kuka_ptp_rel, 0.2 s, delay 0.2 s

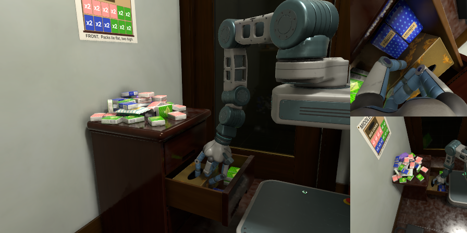R joints -75 111 81 109 -18 -21 -40, 405 58 343, 33 11 -94, 94 -4 33, 37, tips 0 -20 156, -23 0 97, 0 37 164, 15 0 129. Torso joints 354. Base. Camera 45 853 793, 52 -83 -23, -85 -52 -4

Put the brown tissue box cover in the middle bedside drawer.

PTP_REL {A1 1.03, A2 -2.63, A3 0.08, A4 -1.96, A5 0.53, A6 1.34, A7 2.19}
GRIP(22.8)
